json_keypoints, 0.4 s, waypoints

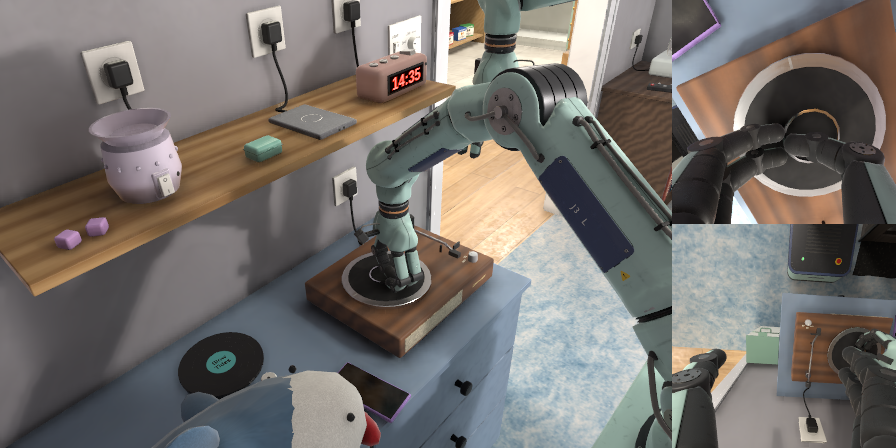R 625 -249 342, 0 0 -100, 0 100 0, 152, tips 0 -88 177, 15 87 179, -15 87 179. L 668 30 83, 0 0 -100, 95 -32 0, 0, tips 0 12 159, 15 -8 160, -15 -7 159. Camera 94 720 802, 62 -57 -53, -71 -70 -7
{"right": {"points": [624.6, -249.1, 462.2, 624.6, -335.2, 342.2, 624.5, -163.1, 342.2], "thumb": [0.0, -87.9, 177.0], "index": [15.2, 86.7, 178.5], "middle": [-15.2, 86.7, 178.5]}, "left": {"points": [668.2, 30.1, 203.1, 677.8, 26.9, 83.2, 658.8, 33.3, 83.1], "thumb": [0.0, 11.6, 158.6], "index": [15.2, -8.5, 159.7], "middle": [-15.2, -7.3, 159.5]}}

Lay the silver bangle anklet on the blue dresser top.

{"right": {"points": [624.4, -249.0, 462.4, 624.4, -320.8, 342.4, 624.3, -177.1, 342.4], "thumb": [0.0, -74.4, 177.0], "index": [15.2, 69.6, 178.6], "middle": [-15.2, 69.6, 178.6]}, "left": {"points": [659.3, 51.3, 237.8, 669.6, 47.9, 117.9, 650.9, 56.0, 117.8], "thumb": [0.0, 7.1, 155.5], "index": [15.2, -4.8, 157.6], "middle": [-15.2, -4.4, 158.5]}}
